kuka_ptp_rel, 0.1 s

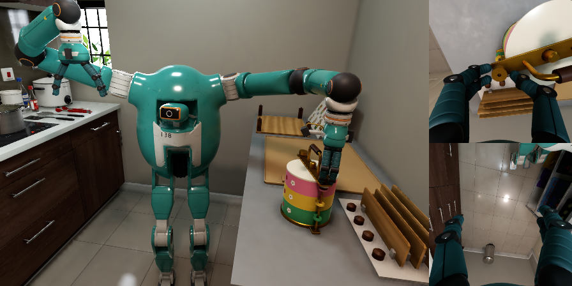R joints 108 95 -56 119 128 -112 -31, 289 -301 356, 0 0 -100, 0 100 0, 126, tips 0 -75 146, 12 74 147, -12 74 147. L joints 96 67 -80 56 -79 95 165, 565 425 190, -1 1 -100, -91 42 1, 31, tips 0 25 146, 12 -23 146, -12 -23 147. Torso joints 482. Base. Camera 1173 67 519, -93 8 -36, 7 100 3

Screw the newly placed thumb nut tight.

L: PTP_REL {A1 0.02, A2 -0.04, A3 -0.01, A4 -0.13, A5 -0.02, A6 0.03, A7 0.17}
L: GRIP(31.7)
